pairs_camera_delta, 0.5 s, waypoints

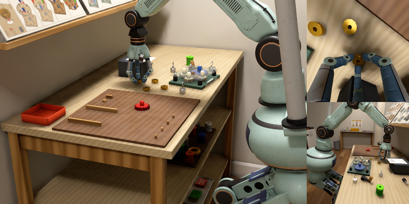R -58 -95 1723, 2 93 36, -94 -10 32, 24, tips 0 -20 146, 18 10 146, -17 10 146. Base. Camera 554, -1 -93 -36

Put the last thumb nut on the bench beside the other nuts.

position x=+0 y=+10 z=+4 rotation rx=+0.0 ry=-0.2 rz=+0.3 grip=-15 thumb thumb_x=+0 thumb_y=+5 thumb_z=-2 index index_x=-7 index_y=-5 index_z=-3 middle middle_x=+6 middle_y=-3 middle_z=-3 | base forward=+0 left=+0 turn_left=+0.0
